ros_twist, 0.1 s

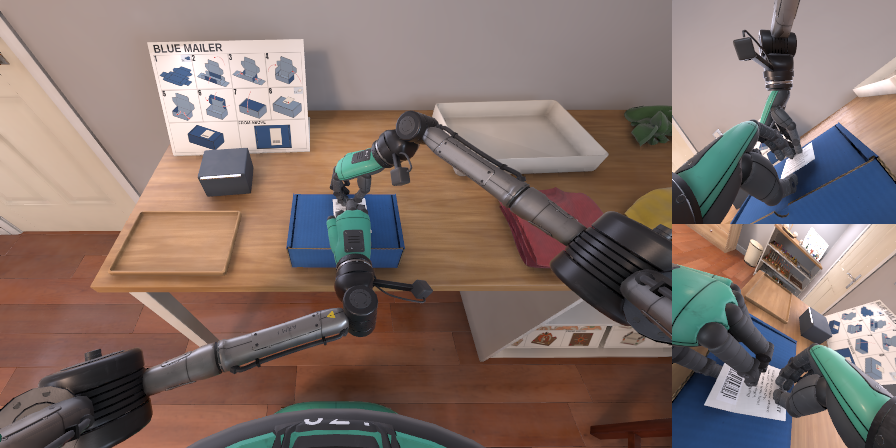R 550 -30 96, 0 3 -100, 20 98 3, 5, tips 16 37 124, 21 57 125, 4 57 126, -13 57 121, -28 59 110. L 475 -36 105, 71 6 -71, -71 -3 -71, 27, tips 16 -24 123, 24 -66 126, 7 -66 125, -10 -41 64, -22 -40 57. Base. Head 0 49. Camera 102 0 584, 61 0 -79, 0 -100 0

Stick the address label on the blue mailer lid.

right_twist: {linear: {x: 0.000, y: 0.000, z: 0.000}, angular: {x: 0.00, y: 0.00, z: 0.00}}
right_gripper: {position: 0.007}
right_thumb: {thumb_x: 0.000, thumb_y: 0.000, thumb_z: 0.000}
right_index: {index_x: 0.000, index_y: 0.000, index_z: 0.000}
right_middle: {middle_x: 0.000, middle_y: 0.000, middle_z: 0.000}
right_ring: {ring_x: 0.000, ring_y: 0.000, ring_z: 0.000}
right_little: {little_x: 0.000, little_y: 0.000, little_z: 0.000}
left_twist: {linear: {x: 0.000, y: 0.000, z: 0.000}, angular: {x: 0.00, y: 0.00, z: 0.00}}
left_gripper: {position: 0.035}
left_thumb: {thumb_x: -0.001, thumb_y: 0.004, thumb_z: 0.010}
left_index: {index_x: 0.000, index_y: 0.000, index_z: 0.000}
left_middle: {middle_x: 0.000, middle_y: 0.000, middle_z: 0.000}
left_ring: {ring_x: 0.000, ring_y: 0.000, ring_z: 0.000}
left_little: {little_x: -0.003, little_y: 0.001, little_z: 0.014}
cmd_vel: {linear: {x: 0.000, y: 0.000}, angular: {z: 0.00}}
head: {pan: 0.00, tilt: 0.00}
